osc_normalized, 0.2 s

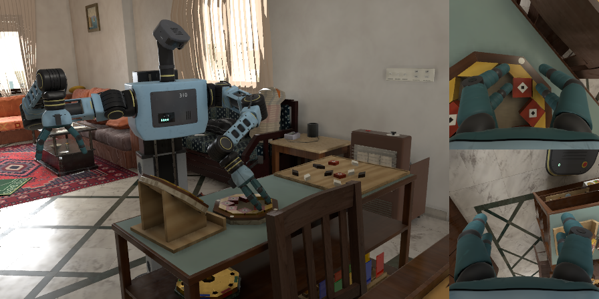R 337 -465 1061, 0 0 -100, 0 100 0, 112, tips 19 -66 131, 19 66 131, -19 66 131, -19 -66 131. L 625 88 871, 50 41 -77, 82 -52 25, 44, tips 19 30 131, 19 -30 131, -19 -28 130, -19 29 131. Base. Camera 1638 -563 1342, -86 44 -24, 46 88 -4

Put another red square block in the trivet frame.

[0.000, 0.000, 0.000, 0.000, 0.000, 0.000, -1.00, 0.000, 0.000, 0.000, 0.000, 0.000, 0.000, 0.000, 0.000, 0.000, 0.000, 0.000, 0.000, 0.008, -0.008, 0.001, 0.000, 0.000, 0.000, 0.21, 0.000, 0.000, 0.000, 0.000, 0.000, 0.000, 0.000, 0.000, 0.000, 0.000, 0.000, 0.000, 0.000, 0.000, 0.000]
